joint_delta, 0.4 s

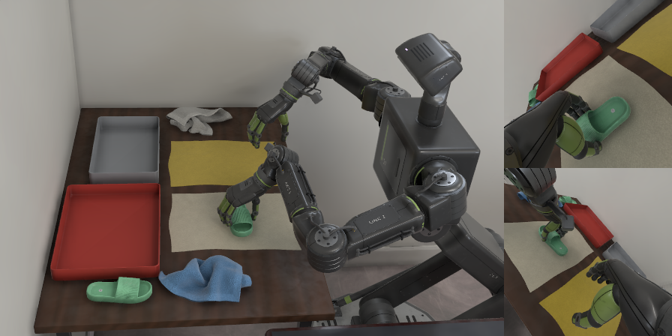R joints 89 68 -68 133 -102 79 -135, 399 -208 936, 1 0 -100, 94 35 1, 75, tips 15 2 124, 21 92 126, 4 92 125, -12 92 122, -28 94 108. L joints 74 19 -75 103 41 -95 76, 505 8 825, -1 0 -100, -100 0 1, 55, tips 14 -9 124, 21 -79 126, 3 -80 125, -12 -79 121, -27 -76 109. Torso joints 285. Base. Camera 684 1392 1935, -12 -82 -56, -99 11 6

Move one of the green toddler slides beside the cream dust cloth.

R500500500500500500500499t500500500i500500499m500500500r500500500l500501499 L500500500500500500500508t500505500i500496500m500496500r500496500l500495500 B500500500
